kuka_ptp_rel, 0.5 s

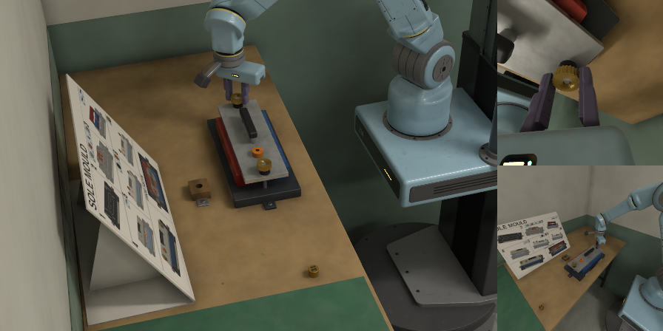R joints -24 25 -34 111 2 58 96, 512 -15 88, 1 0 -100, 76 -65 1, 29. Torso joints 454. Base. Camera 808 1521 1106, -16 -77 -62, -97 24 -4

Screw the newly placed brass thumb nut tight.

PTP_REL {A1 -7.26, A2 1.73, A3 -10.61, A4 1.57, A5 5.73, A6 1.15, A7 30.97}
GRIP(23.0)
